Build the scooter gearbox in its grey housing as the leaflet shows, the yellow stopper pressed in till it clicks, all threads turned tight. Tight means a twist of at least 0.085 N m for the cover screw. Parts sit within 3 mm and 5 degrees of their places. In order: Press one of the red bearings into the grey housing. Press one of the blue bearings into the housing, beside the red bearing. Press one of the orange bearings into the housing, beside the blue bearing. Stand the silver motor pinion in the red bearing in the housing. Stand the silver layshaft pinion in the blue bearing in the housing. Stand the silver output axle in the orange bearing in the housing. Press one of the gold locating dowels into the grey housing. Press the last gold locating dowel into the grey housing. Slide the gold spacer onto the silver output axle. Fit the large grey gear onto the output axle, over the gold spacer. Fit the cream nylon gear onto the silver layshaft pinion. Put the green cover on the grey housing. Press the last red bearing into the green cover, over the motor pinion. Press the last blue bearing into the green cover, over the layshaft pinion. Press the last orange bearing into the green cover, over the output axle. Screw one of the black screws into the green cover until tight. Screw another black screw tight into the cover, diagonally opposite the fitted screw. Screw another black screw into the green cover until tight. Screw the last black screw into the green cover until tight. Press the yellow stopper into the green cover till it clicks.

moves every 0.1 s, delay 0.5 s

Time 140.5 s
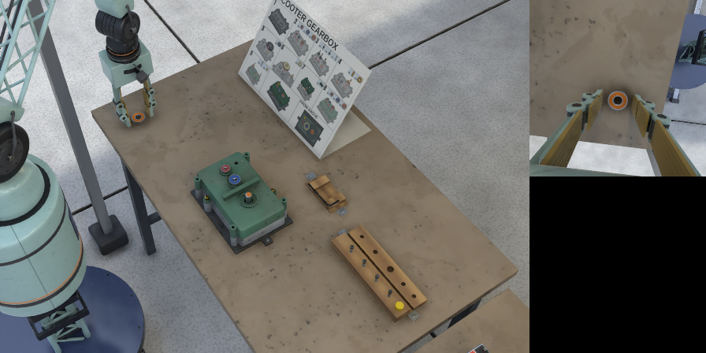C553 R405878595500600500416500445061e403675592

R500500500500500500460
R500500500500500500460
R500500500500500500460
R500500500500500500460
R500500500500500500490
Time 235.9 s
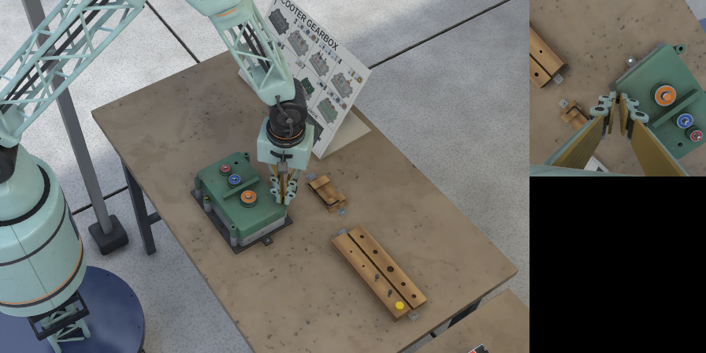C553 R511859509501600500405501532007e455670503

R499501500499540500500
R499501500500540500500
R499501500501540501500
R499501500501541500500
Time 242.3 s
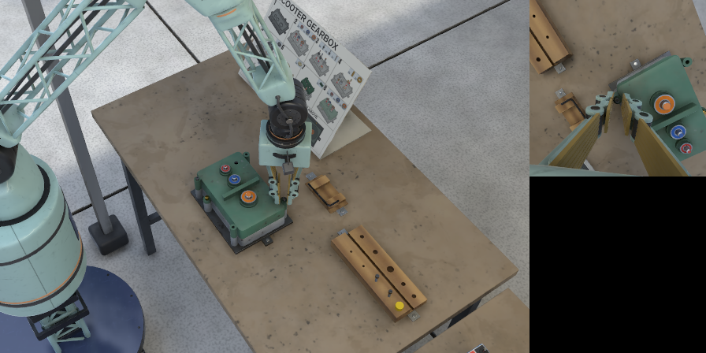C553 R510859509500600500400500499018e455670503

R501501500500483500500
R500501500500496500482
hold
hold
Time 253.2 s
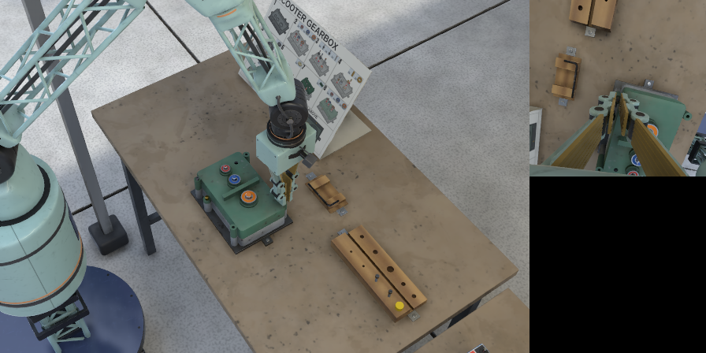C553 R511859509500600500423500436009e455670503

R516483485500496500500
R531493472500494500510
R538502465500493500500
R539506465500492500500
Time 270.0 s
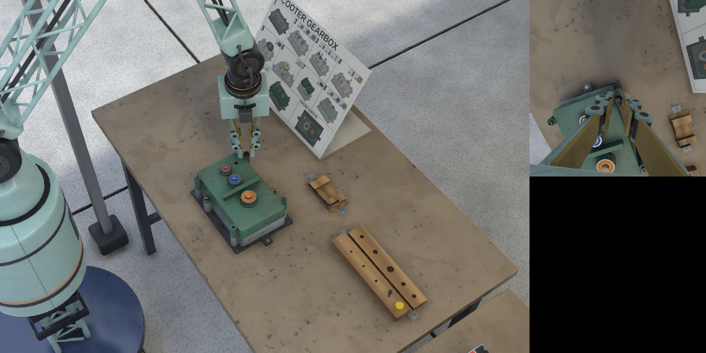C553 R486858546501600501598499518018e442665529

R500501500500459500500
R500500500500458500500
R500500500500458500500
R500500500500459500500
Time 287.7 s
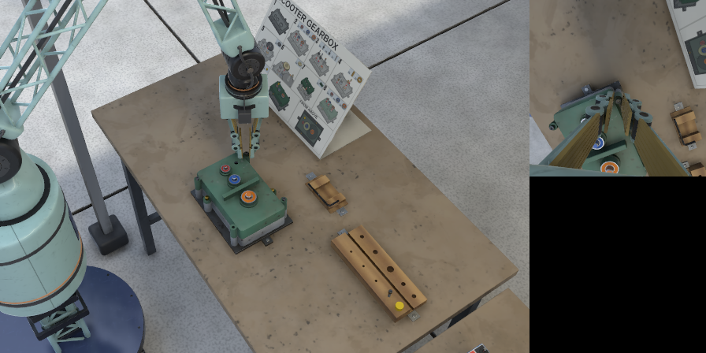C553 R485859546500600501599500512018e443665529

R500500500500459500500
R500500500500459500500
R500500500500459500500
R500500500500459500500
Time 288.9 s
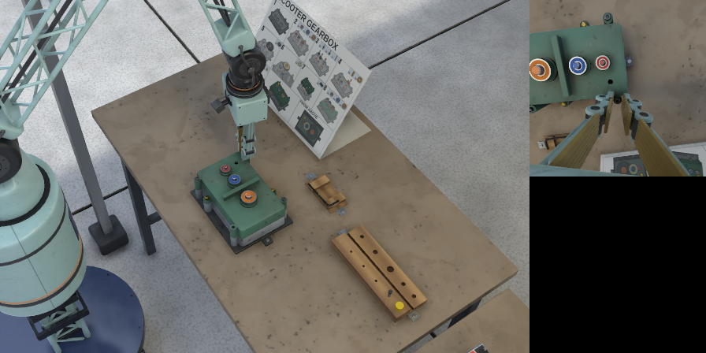C553 R486859546500600500460500592018e443666530

R500500500500459500500
R500500500500459500500
R500500500500458500500
R500500500500458500500
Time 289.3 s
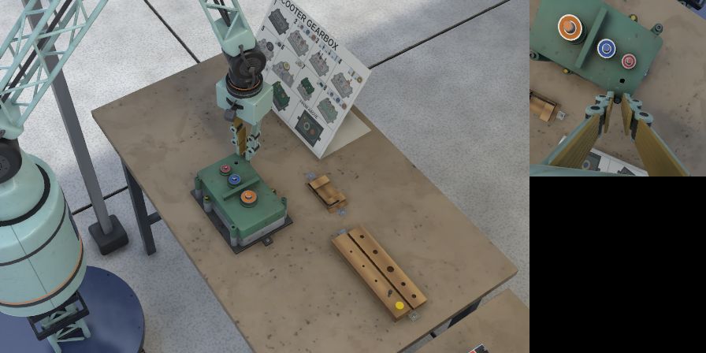C553 R486859546500600500414500552018e443666530

R500500500500459500500
R500500500500459500500
R500500500500459500500
R500500500500460500500
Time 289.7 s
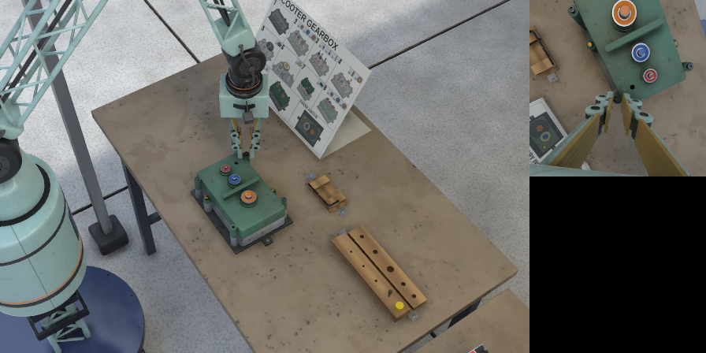C553 R486859546500600500400500493018e443666530

R500500500500473500500
R500500500500489500500
hold
R500500500500500500482
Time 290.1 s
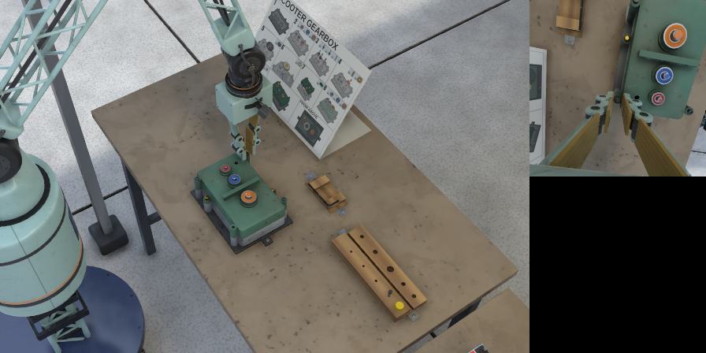C553 R486859546500600499419500442018e443666530

hold
hold
hold
R500500500
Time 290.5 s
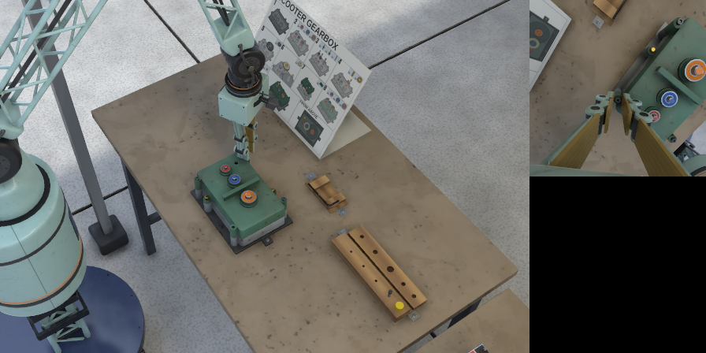C553 R486859546500600499455500411018e443666530

hold
R500500500500502500500
R500500500500514500500
R500500500500530500500
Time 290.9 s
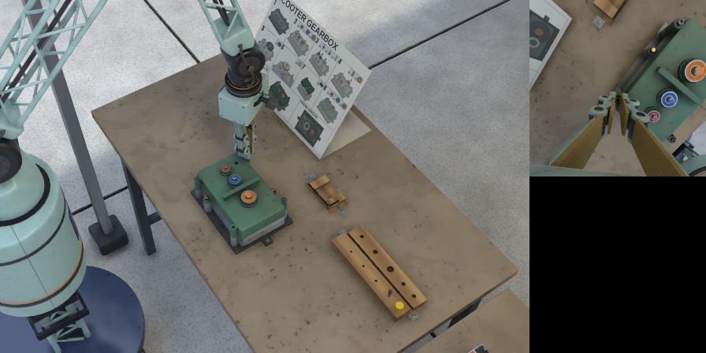C553 R486859546500600499455500411008e443665530

R500500500500539500500
R500500500500541500500
R500500499500542500500
R500500499500542500500
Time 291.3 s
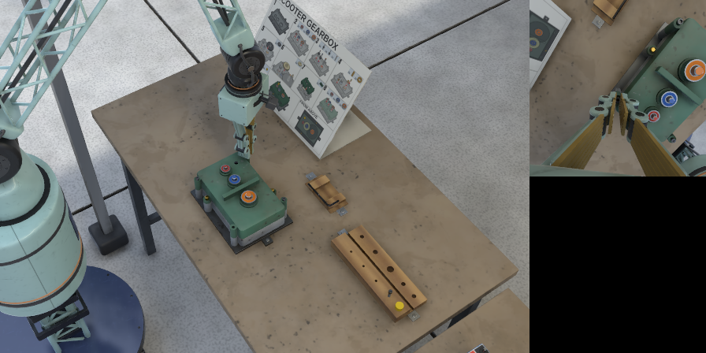C553 R486859546500600499454500411007e443665530

R499500499500541500500
R499500499499541500500
R499500499499541500500
R499500499500541500500
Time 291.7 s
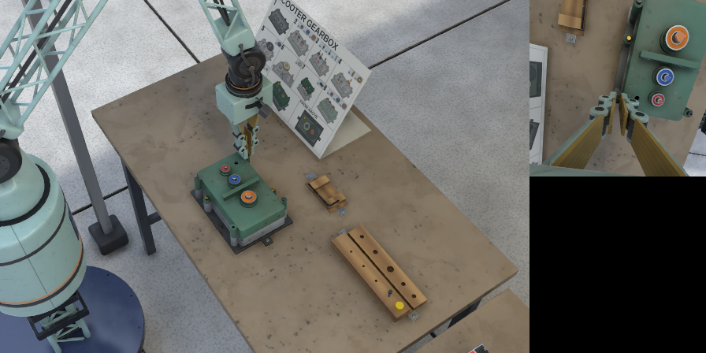C553 R486859546500600499416499446007e443666530

R499500499500541500500
R498500499500542501500
R498500499499542501500
R498500499500541501500
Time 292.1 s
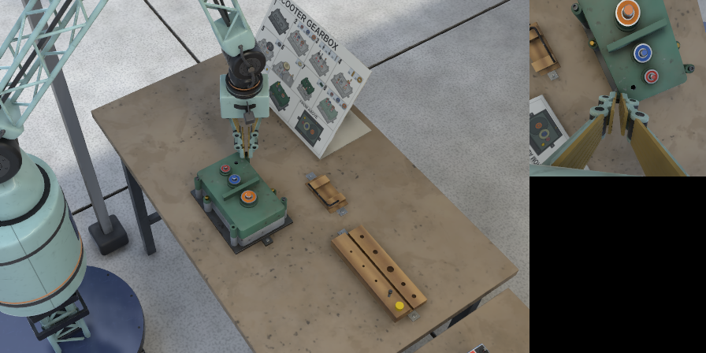C553 R486859546500600500400500505007e443666530

R498500500500541501500
R498500500499541501500
R498500500499541500500
R498500500501542500500
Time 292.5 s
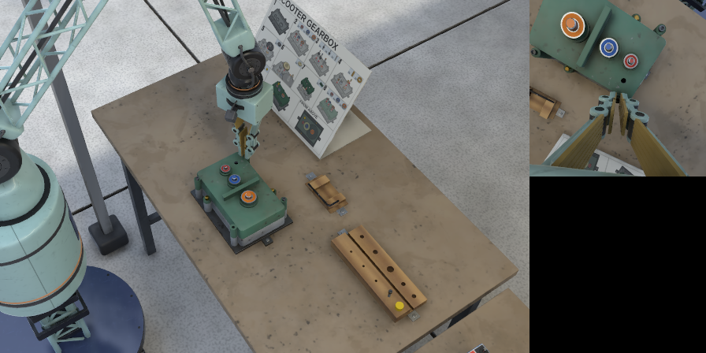C553 R486859546500600500422500562007e443666530

R498500500501542501500
R498501500500541501500
R498501501499541500500
R498501501500541500500
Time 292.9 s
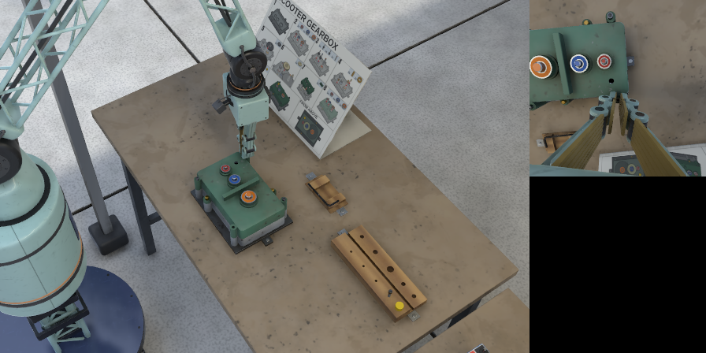C553 R486859546500600499472500596007e443666530

R498501501502541501500
R498501501501541501500
R498501501499542500500
R498501501500541500500
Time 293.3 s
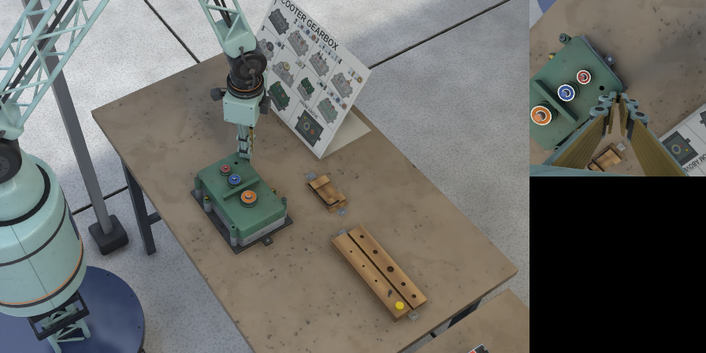C553 R486859546500600500533500594007e443666530

R499501502502540501500
R499501501503541501500
R499501501499541500500
R499501501498539500500
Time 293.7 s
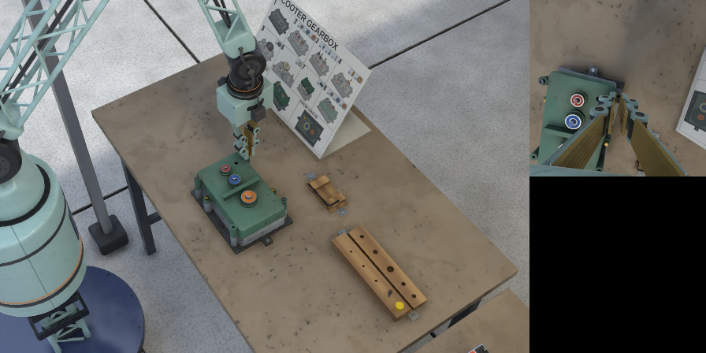C553 R486859546500600501582499558007e443665529

R499501502501539501500
R499501501504540501500
R499501501501540499500
R499501500497539499500
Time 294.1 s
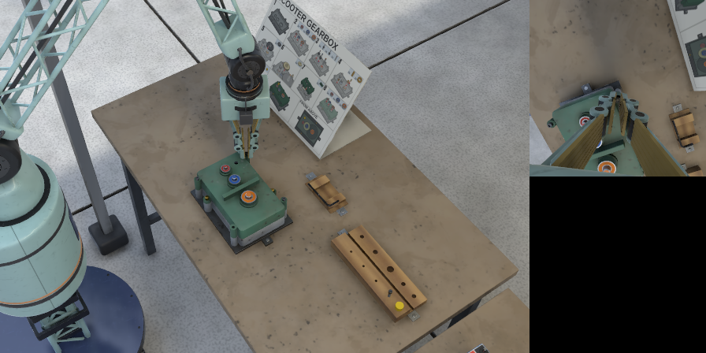C553 R486859546500600502600500500007e443665529

R499501501499527501500
R499501501504512502500
hold
hold
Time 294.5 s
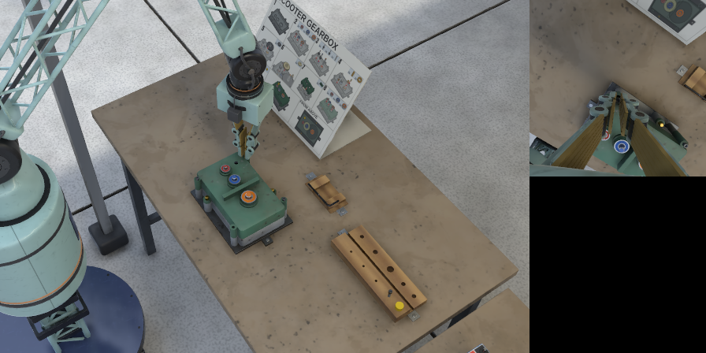C553 R486859546499600503583502444008e443665528

R499502501497499500510
R499502501
hold
hold
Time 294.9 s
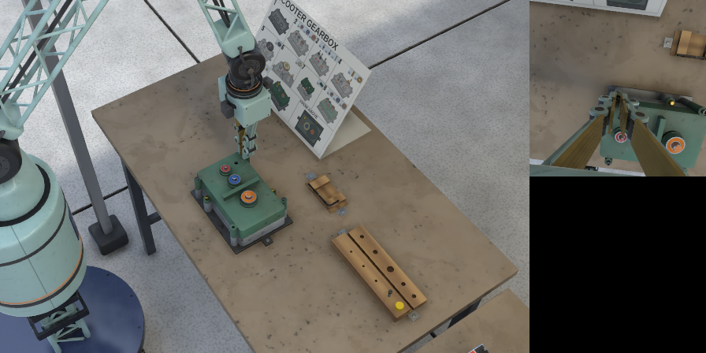C553 R486859546499600503555503416008e443665528

hold
R500500500501488501500
R500500500500472500500
R501500500500463500500
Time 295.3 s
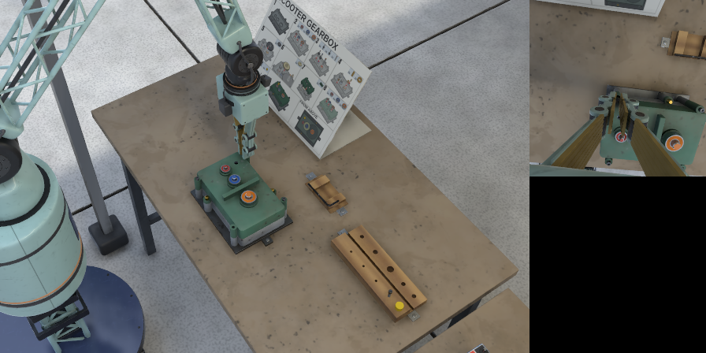C553 R486859546502600498554498416008e442665531

R500500501500460500500
R500500500500460500500
R500500500500460500500
R500500500500460500500
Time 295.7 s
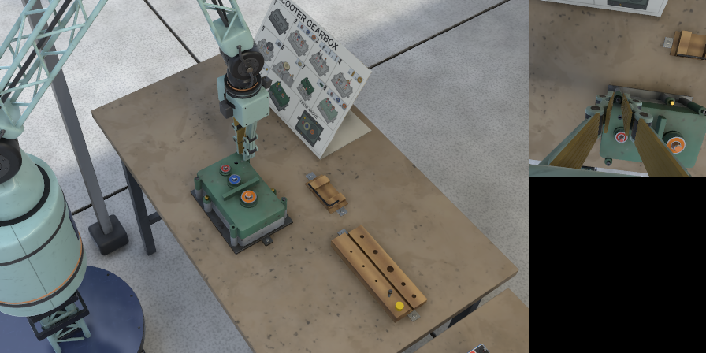C553 R485859546500600500560500420018e443665530

R500501500500460500500
R500500500500459500500
R501500500500459500500
R500501500500459500500
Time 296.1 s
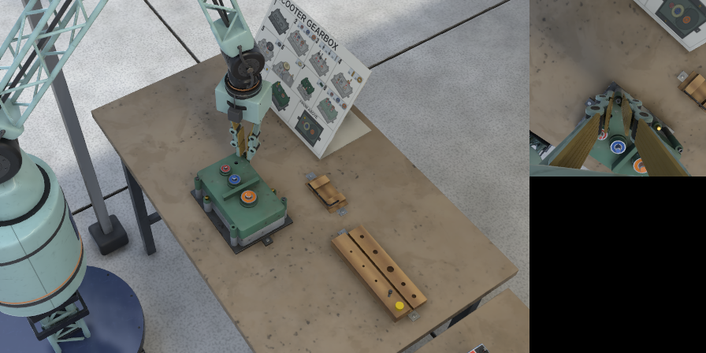C553 R485859546500600500594500465018e443665530

R500500500500459500500
R500500500500459500500
R500500500500458500500
R500500500500458500500
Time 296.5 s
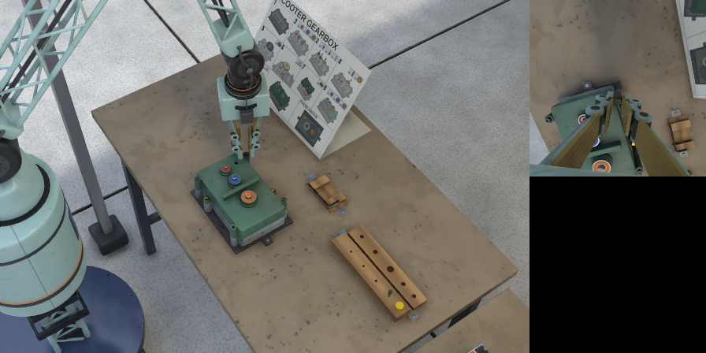C553 R485859546500600500597500524018e443665530

R500500500500459500500
R500500500500459500500
R500500500500459500500
R500500500500459500500
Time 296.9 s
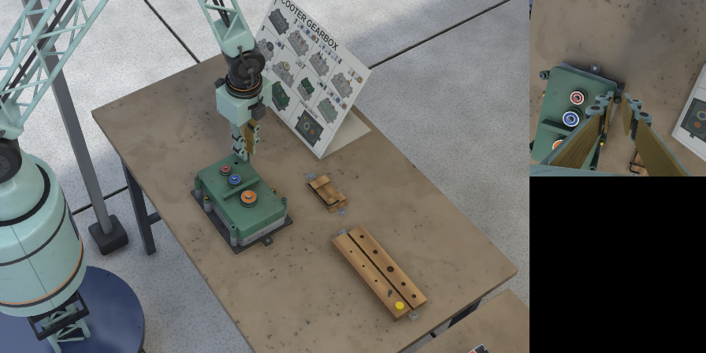C553 R486859546500600500565500576018e443666530

R500500500500458500500
R499500500500458500500
R500500500500459500500
R500500500500459500500
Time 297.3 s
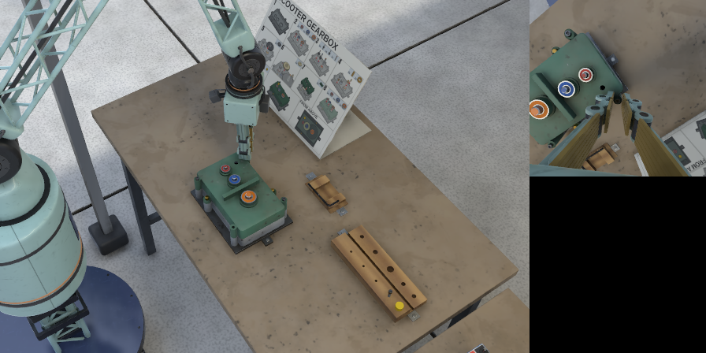C553 R486859546500600500509500600018e443666530

R500500500499459500500
R500500500499459500500
R500500500500459500500
R500500499500458500500
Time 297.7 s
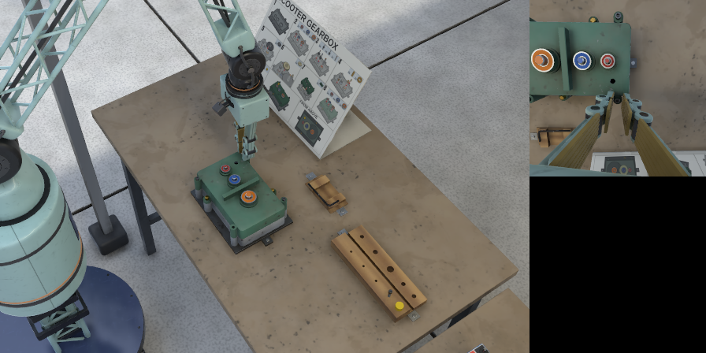C553 R486859546500600500449500586018e443666530

R500500500500459500500
R500500500500459500500
R500500500500459500500
R500500500500459500500
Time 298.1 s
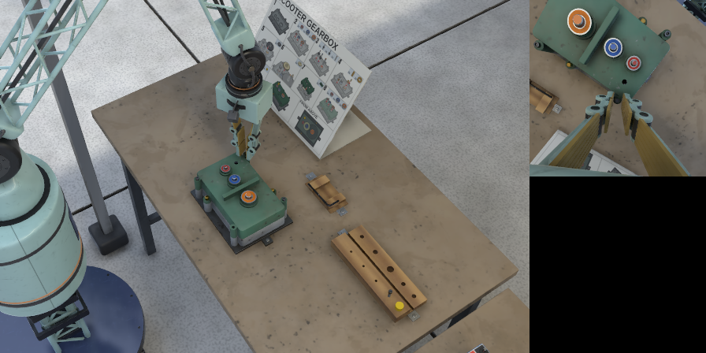C553 R486859546500600499409500541018e443666530

R500500500500459500500
R500500500500459500500
R500500500500459500500
R500500500500469500500
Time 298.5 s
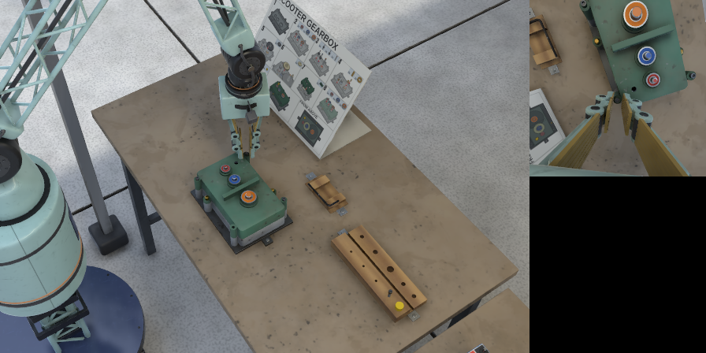C553 R486859546500600499402500480018e443666530

R500500500500486500500
hold
R501500500500500500482
hold
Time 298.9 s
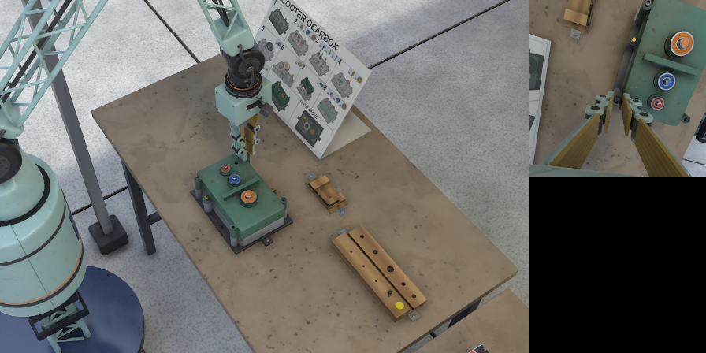C553 R485859546500600499426500433018e443666530

R500500500
hold
hold
hold
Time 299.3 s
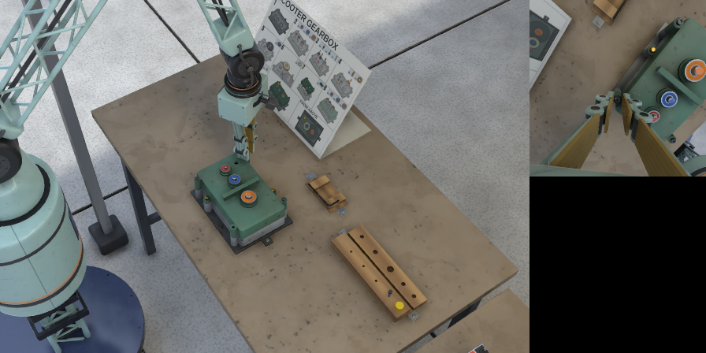C553 R485859546501600499455500411018e443665530

hold
R499500500500511500500
R499500500500527500500
R499500500500538500500
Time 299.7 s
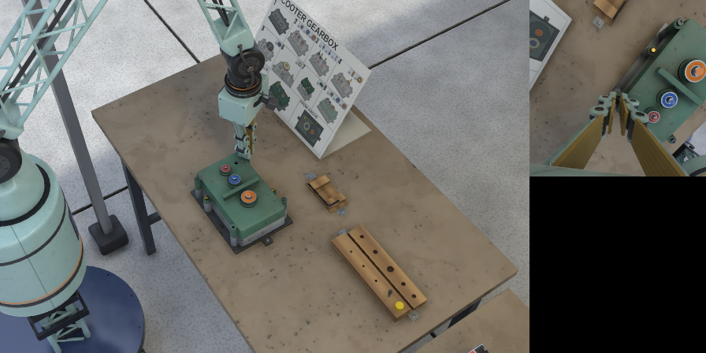C553 R486859546501600499455500411008e443666530

R499500500500541501500
R499500500500541501500
R499500500500541500500
R499500500500541499500
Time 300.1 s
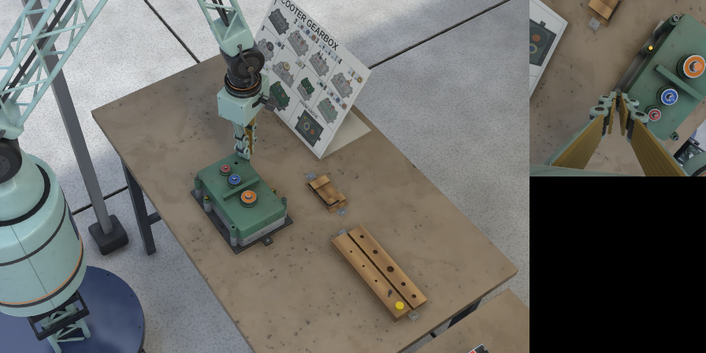C553 R486859546501600499445500417007e443665530

R499500500500541500500
R499500500501542501500
R499500500501543501500
R499500500500542500500
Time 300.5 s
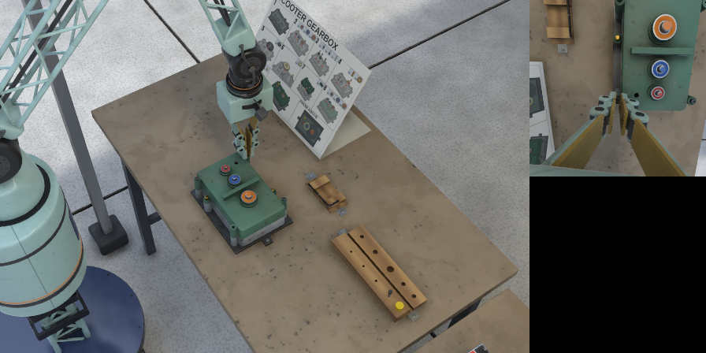C553 R486859546500600499411499455007e443666530

R499500500499542500500
R499500500499542501500
R499500500500543501500
R498500500501543500500
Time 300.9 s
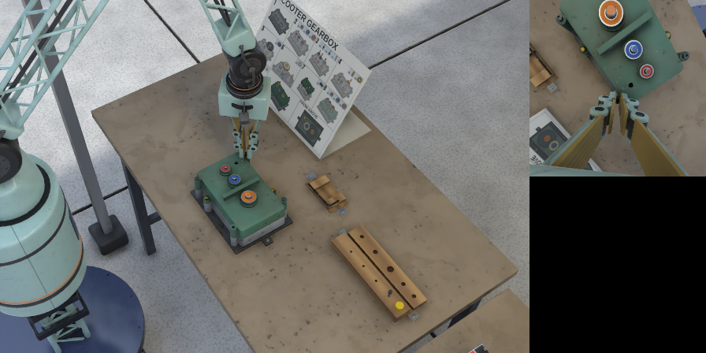C553 R486859546500600500401500515007e443666530

R498500500500543499500
R498500500499543500500
R499500500500542502500
R499500500502542501500
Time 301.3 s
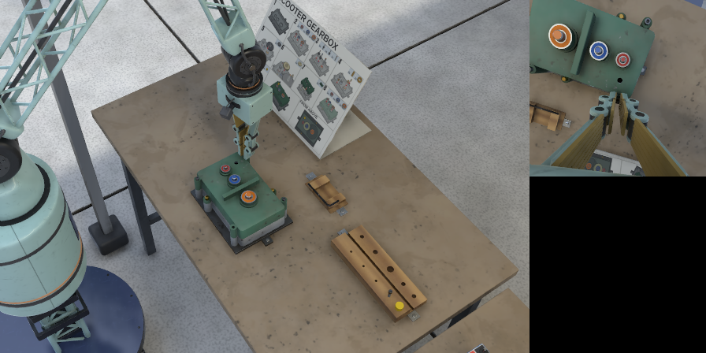C553 R486859546500600499434500576007e443666530

R498501500501543500500
R498501500499542500500
R499501501499541501500
R499501501501541501500
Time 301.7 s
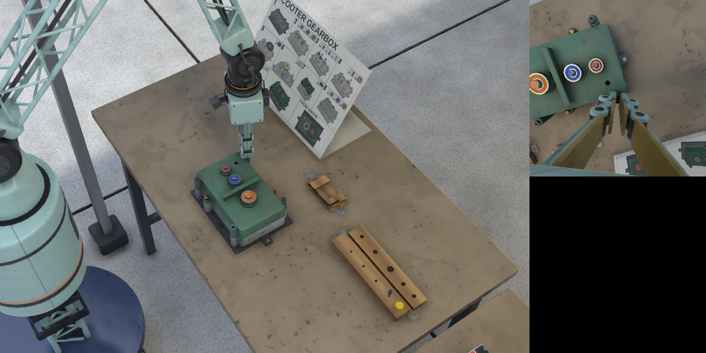C553 R486859546501600499485501599007e443666530

R499501501501541501500
R499501501500541501500
R499501501499541500500
R499501501500541500500
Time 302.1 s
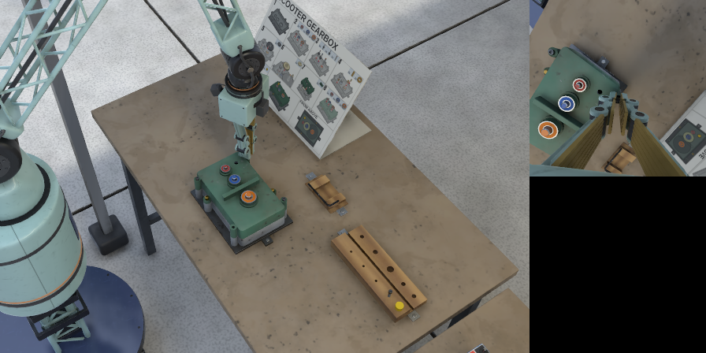C553 R486859546501600500546500589007e443665530

R499501501501541500500
R499501500501532501500
R499501500500516500500
hold
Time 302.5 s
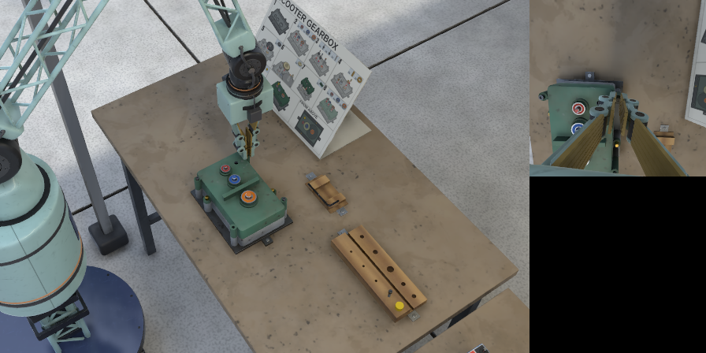C553 R486859546500600500592500540008e443666529

hold
hold
R499501500500500501510
hold
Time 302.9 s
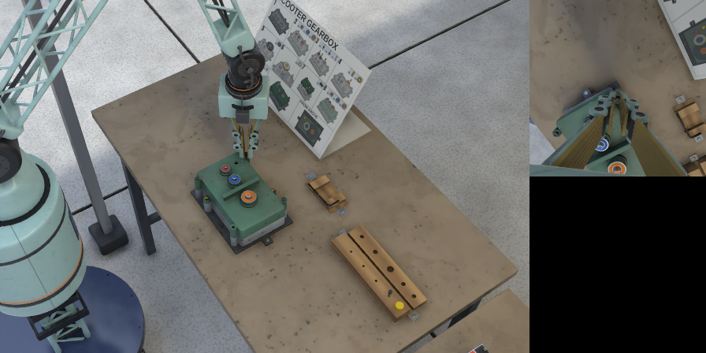C553 R486859546501600501600499490008e443665530

hold
R500500500
hold
hold
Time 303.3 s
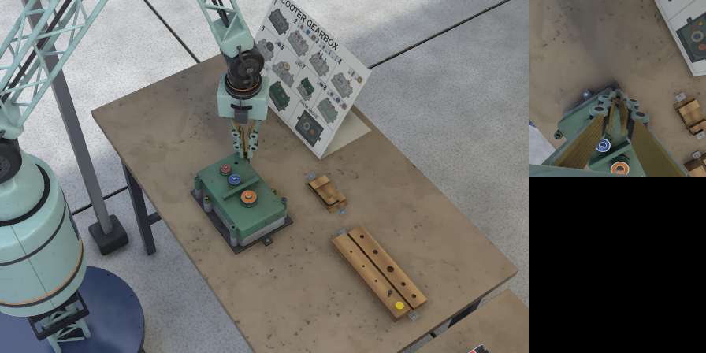C553 R486859546501600501599499489008e443665530

R500494500
R500482500
R508478490500493500511
R523486474500483500500
R535497461500475501500
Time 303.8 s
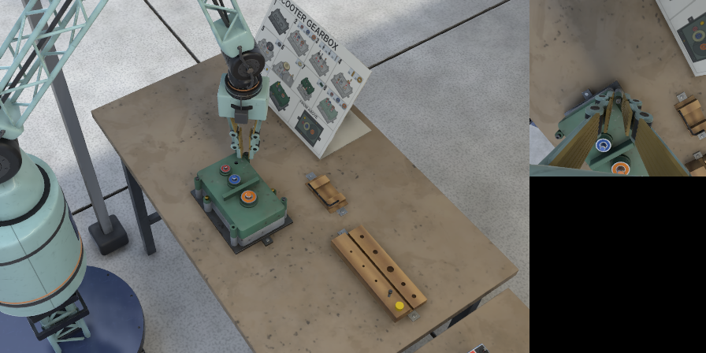C553 R486859546500600501599500489019e443666530

R538502457500472501500
R538504457500472500500
R538506456499473499500
R538506456499473498500
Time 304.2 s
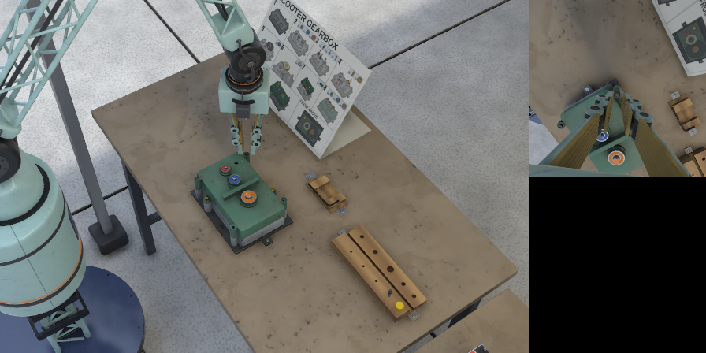C553 R486853545501600500600499493019e439662527

R538505457499472498500
R538505456499472498500
R538505456498472498500
R538505457498473498500
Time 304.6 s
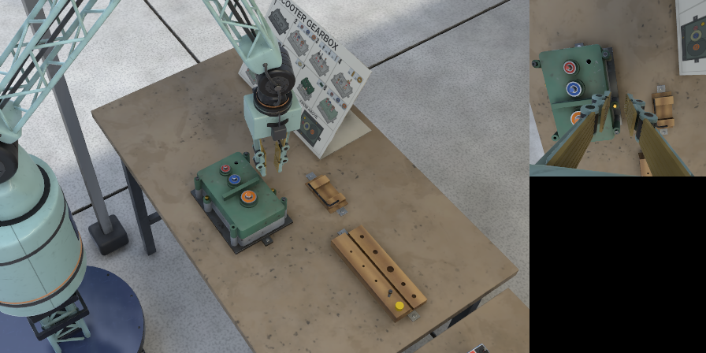C553 R504853526499600502593501536030e447665514

R538505458498473498500
R538505457499473499500
R538505456499472499500
R538505456499472498500
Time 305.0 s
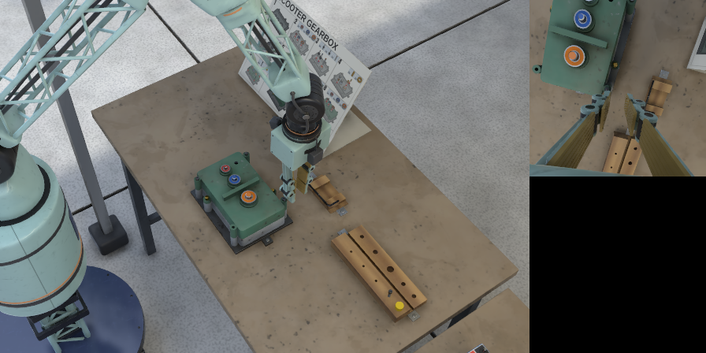C553 R520855507499600502571499570030e456671502

R538505457499473498500
R538505458499473498500
R538506458499473498500
R537505457499473498500
